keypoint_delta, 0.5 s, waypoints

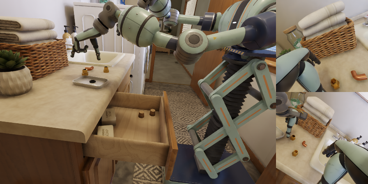R -43 45 818, 0 100 0, -100 0 10, 96, tips 15 -12 123, 21 106 124, 4 106 125, -13 107 122. L -226 140 643, -12 98 15, 98 9 19, 67, tips 17 9 124, 15 -102 125, 6 -43 74, -10 -40 66. Camera 403, 3 42 91, 100 -7 0

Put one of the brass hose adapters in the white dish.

R500500500 L496514503490499499510501503t498493500i500509501m500500500r500500500
